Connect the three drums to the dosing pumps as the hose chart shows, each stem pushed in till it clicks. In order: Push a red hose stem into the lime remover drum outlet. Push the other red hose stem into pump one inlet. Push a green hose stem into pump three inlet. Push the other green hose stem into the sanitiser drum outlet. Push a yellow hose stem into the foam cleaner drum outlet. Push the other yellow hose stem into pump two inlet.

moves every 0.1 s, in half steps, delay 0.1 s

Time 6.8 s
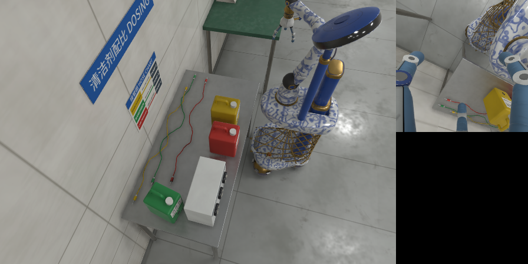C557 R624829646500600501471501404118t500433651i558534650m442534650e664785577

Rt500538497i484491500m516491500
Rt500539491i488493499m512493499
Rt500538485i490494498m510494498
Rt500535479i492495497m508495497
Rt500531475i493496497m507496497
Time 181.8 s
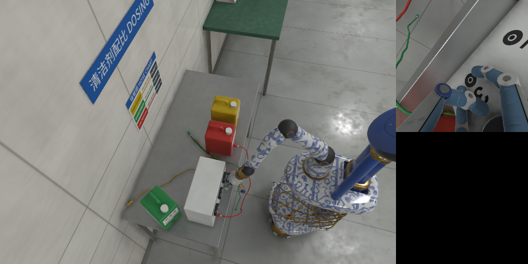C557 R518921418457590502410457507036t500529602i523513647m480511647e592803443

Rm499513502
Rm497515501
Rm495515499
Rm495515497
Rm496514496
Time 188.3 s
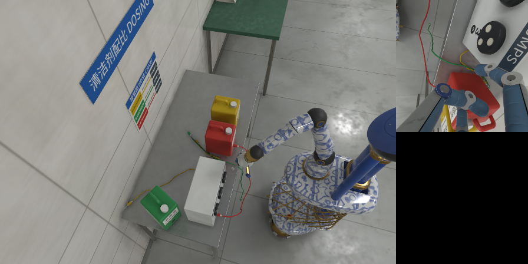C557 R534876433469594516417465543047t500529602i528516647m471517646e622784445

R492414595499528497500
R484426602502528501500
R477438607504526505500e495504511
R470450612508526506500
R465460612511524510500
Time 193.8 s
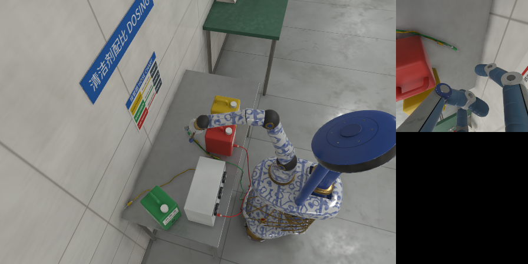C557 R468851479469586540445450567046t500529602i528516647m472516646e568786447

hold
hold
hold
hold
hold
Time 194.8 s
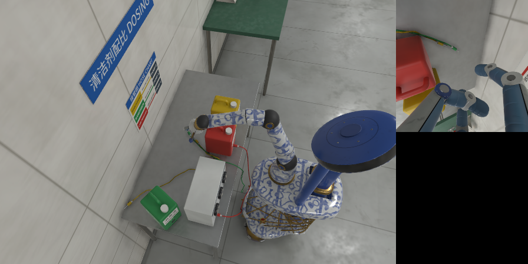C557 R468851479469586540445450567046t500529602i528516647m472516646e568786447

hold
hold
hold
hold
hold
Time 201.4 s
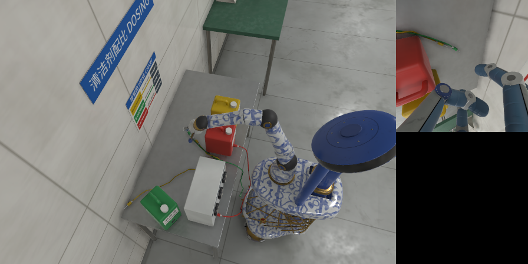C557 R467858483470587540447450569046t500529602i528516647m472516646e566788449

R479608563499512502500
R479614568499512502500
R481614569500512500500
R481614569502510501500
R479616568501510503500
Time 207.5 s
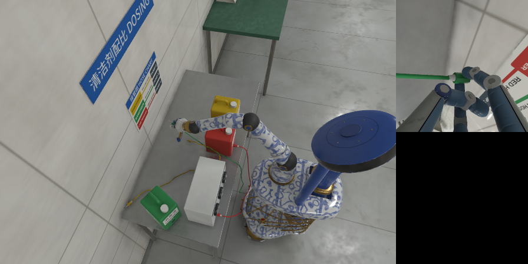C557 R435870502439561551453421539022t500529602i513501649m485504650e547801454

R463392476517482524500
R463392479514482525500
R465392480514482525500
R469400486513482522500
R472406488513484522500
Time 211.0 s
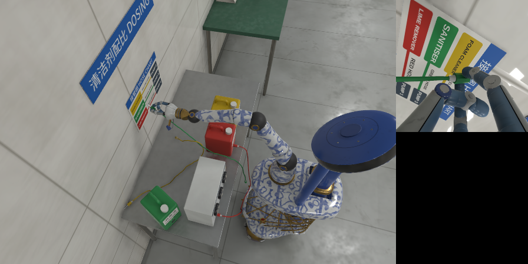C557 R417814491408515536486401506022t500529602i513501649m485504650e554795451

hold
hold
hold
hold
hold
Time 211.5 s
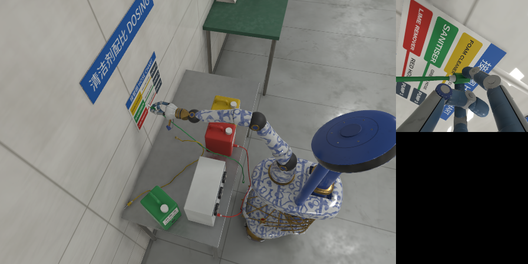C557 R417814491408515536486401506022t500529602i513501649m485504650e554795451

hold
hold
hold
hold
hold
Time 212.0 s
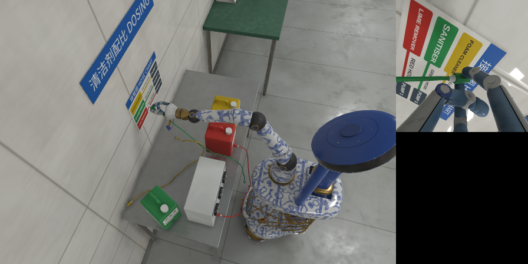C557 R417814491408515536486401506022t500529602i513501649m485504650e554795451

hold
hold
hold
hold
hold
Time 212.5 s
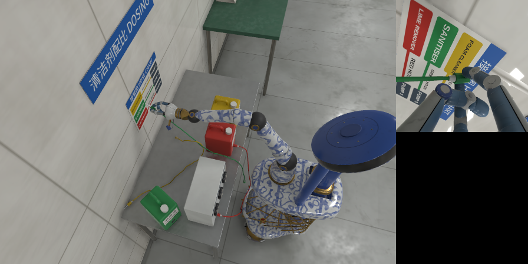C557 R417814491408515536486401506022t500529602i513501649m485504650e554795451

hold
hold
R500496500
R500484500e501486503
R501466498e502468505
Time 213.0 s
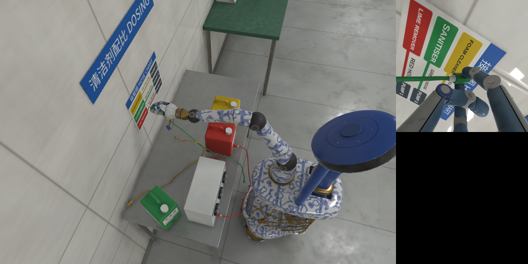C557 R417813491408515536486401506022t500529602i513501649m485504650e554795451

R500454500e500456500
R500452500e499456497
R500458500e499458502
R500472500e500468504
Re500484504
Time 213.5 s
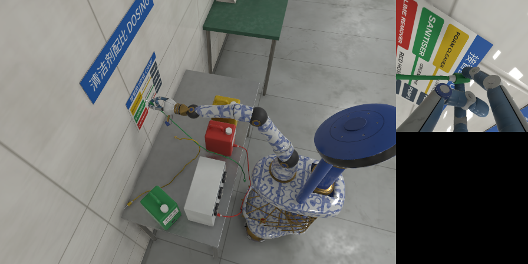C557 R417802491408515536486401506022t500529602i513501649m485504650e554785451

hold
hold
hold
hold
R500498500
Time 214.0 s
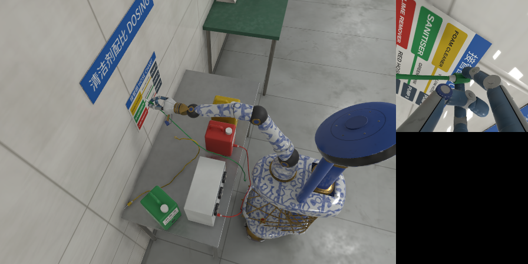C557 R417802491408515536486401506022t500529602i513501649m485504650e554783452

hold
hold
hold
hold
hold
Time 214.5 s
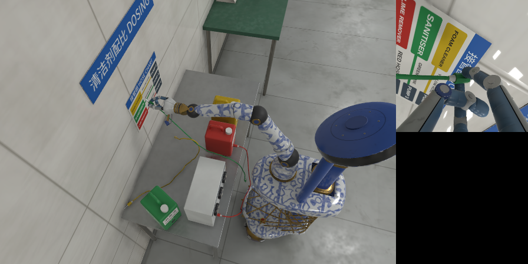C557 R417802491408515536486401506022t500529602i513501649m485504650e554783451

R500498500
R502490501501500503500
R502480501502500505500
R502470501504498506500
R503462499504498509500
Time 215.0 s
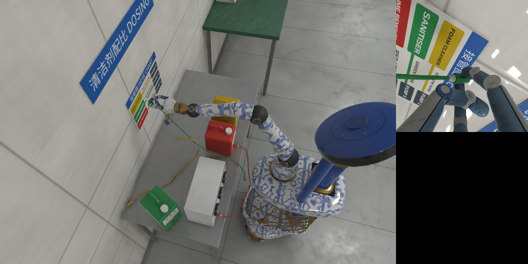C557 R417799491407512536489401505022t500529602i513501649m485504650e554783452

R503456499504498511500
R504448500504498511500
R503440499504498513500
R505432498506498514500
R507426499507496517500
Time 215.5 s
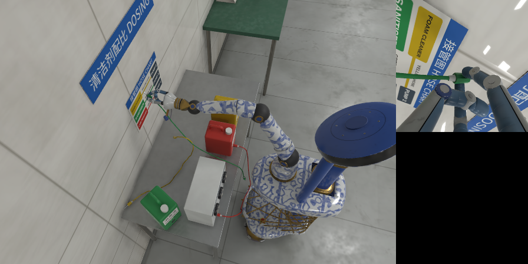C557 R418785491406502534499400501022t500529602i513501649m485504650e557782454

R510418498506496519500
R513408497507496522500
R514404494509496522500
R518398496509498522500
R520398497509498522500
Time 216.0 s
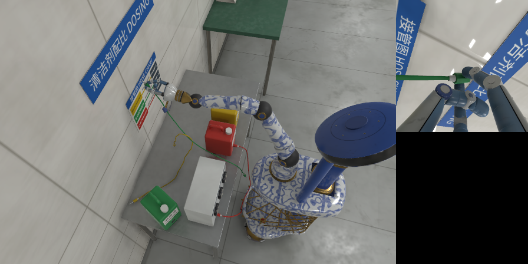C557 R421762490406483531516401495022t500529602i513501649m485504650e560782457

R522398491508496524500
R526400493506496523500
R530402493506498523500e504504513
R532402489508500524500e503506513
R534404490508500524500
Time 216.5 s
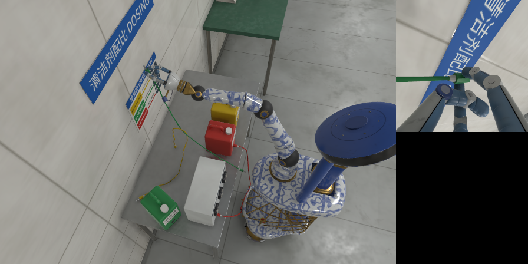C557 R429735488411463528535407489022t500529602i513501649m485504650e561782459

R537404490508498524500
R541406490508498524500
R546406490510498525500
R548410486509500527500
R551414483507500526500
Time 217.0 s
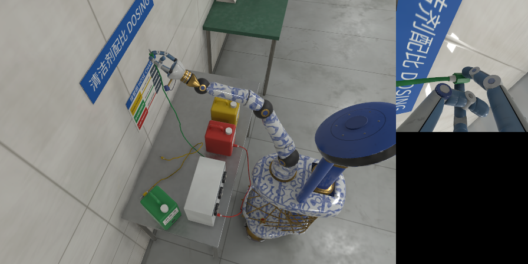C557 R440710486421443524554417484022t500529602i513501649m485504650e561782460

R554418482508500524500
R556422483508500524500
R553432484508498524500
R550440485506498523500
R547446488505500521500
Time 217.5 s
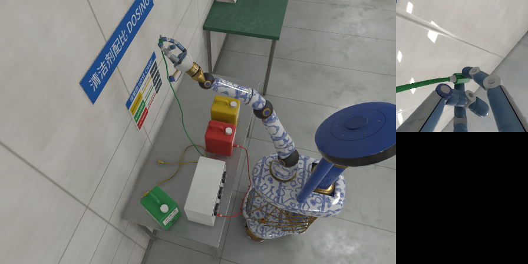C557 R454690481435427520570432479022t500529602i513501649m485504650e561782459

R545450487506500519500
R538458488506500514500e496504503
R535464489504500513500e497504501
R530472493503500513500
R525476490504500511500
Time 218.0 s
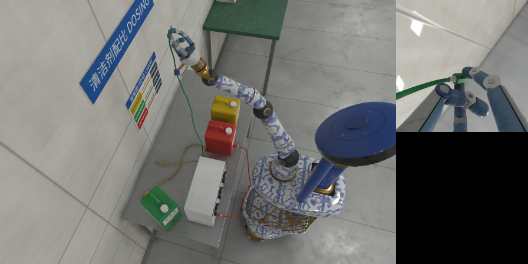C557 R465678479445418517579443476022t500529602i513501649m485504650e561782459

R520480492503500508500
R515484497502500505500
R508492497503500504500
R503498499
hold
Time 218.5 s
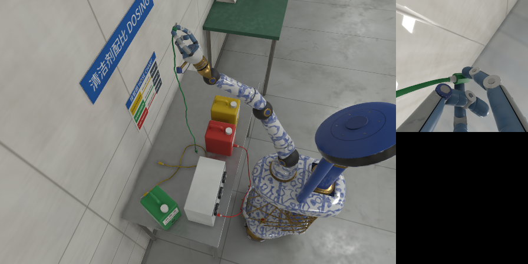C557 R469675477450415515581447475022t500529602i513501649m485504650e561782458

hold
hold
hold
hold
hold
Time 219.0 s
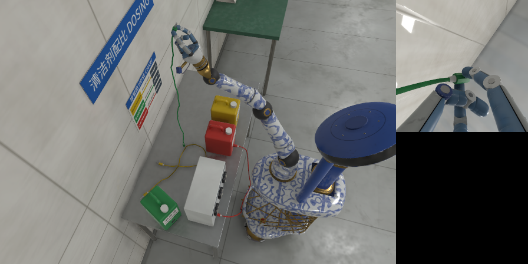C557 R469675477450415515581448475022t500529602i513501649m485504650e560782458

hold
hold
hold
hold
hold
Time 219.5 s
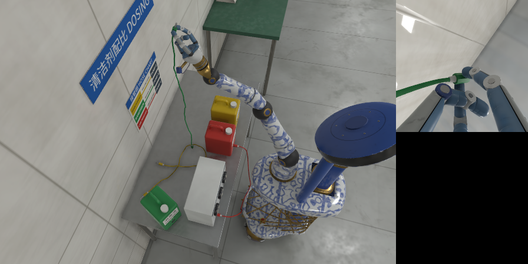C557 R469675477450415515581448475022t500529602i513501649m485504650e560782458

hold
hold
hold
hold
hold
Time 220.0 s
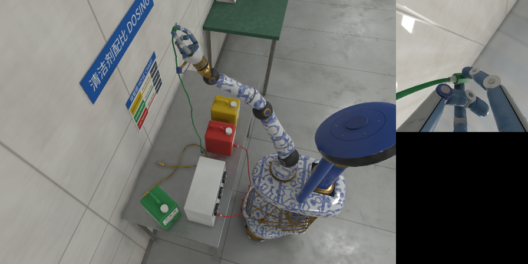C557 R469675477450415515581448475022t500529602i513501649m485504650e560782458

hold
hold
hold
hold
hold
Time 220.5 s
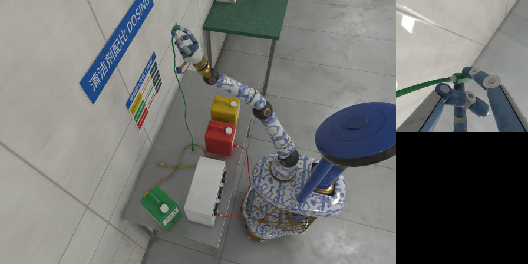C557 R469675477450415515581448475022t500529602i513501649m485504650e560782458

hold
hold
hold
hold
hold
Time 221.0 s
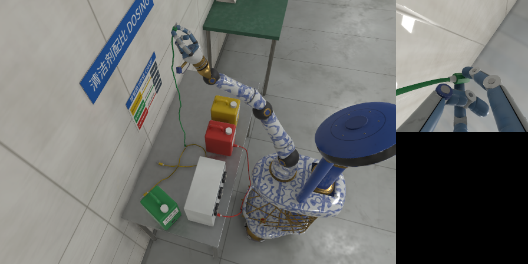C557 R469675477450415515581448475022t500529602i513501649m485504650e560782458

hold
hold
hold
hold
hold
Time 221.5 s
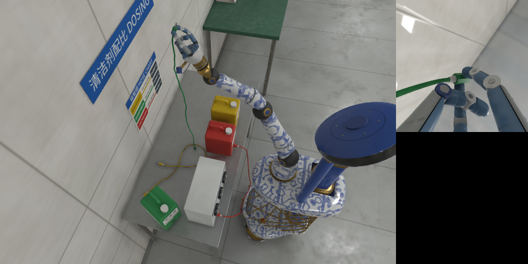C557 R469675477450415515581448475022t500529602i513501649m485504650e560782458

hold
hold
hold
hold
hold
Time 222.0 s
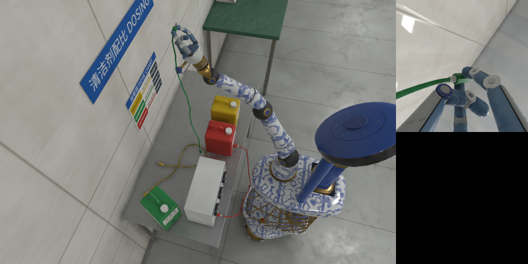C557 R469675477450415515581448475022t500529602i513501649m485504650e560782458

hold
hold
hold
hold
hold
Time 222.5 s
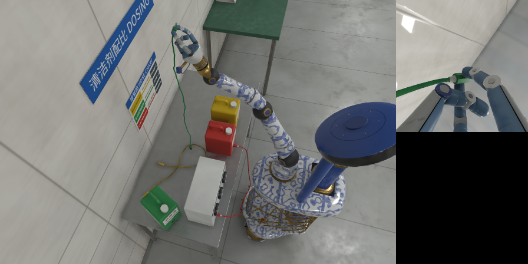C557 R469675477450415515581448475022t500529602i513501649m485504650e560782458

hold
hold
hold
hold
hold
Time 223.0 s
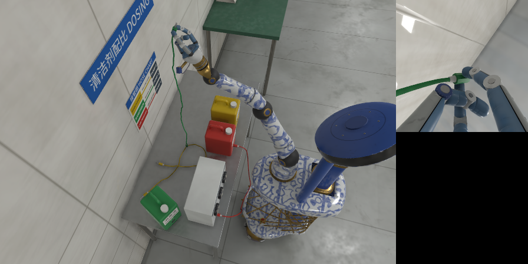C557 R469675477450415515581448475022t500529602i513501649m485504650e560782458

hold
hold
hold
hold
hold
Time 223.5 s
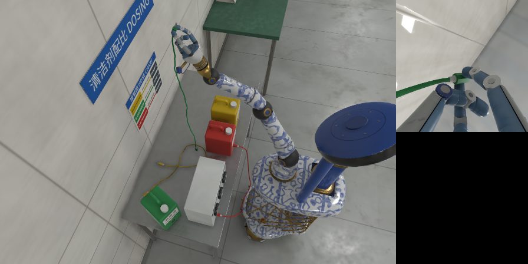C557 R469675477450415515581448475022t500529602i513501649m485504650e560782458

hold
hold
hold
hold
hold
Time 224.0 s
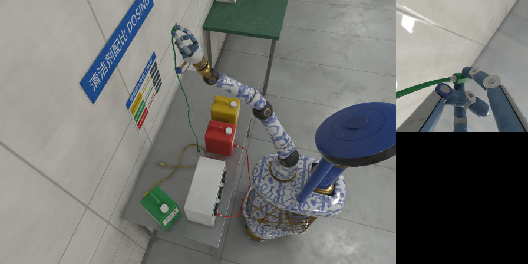C557 R469675477450415515581448475022t500529602i513501649m485504650e560782458

hold
hold
hold
hold
hold
